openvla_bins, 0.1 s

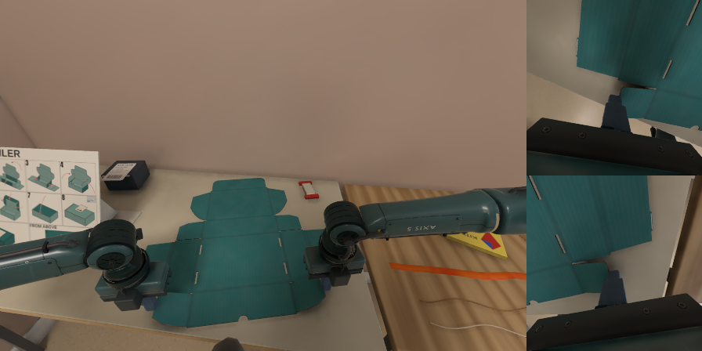R 146 253 485, 2 82 58, 99 -8 8, 0. L -244 278 450, -2 81 58, 99 -5 11, 0. Base. Camera 526, 0 -82 -58

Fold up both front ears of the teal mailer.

124 124 124 128 128 128 0 132 123 125 128 128 128 12 128 128 128
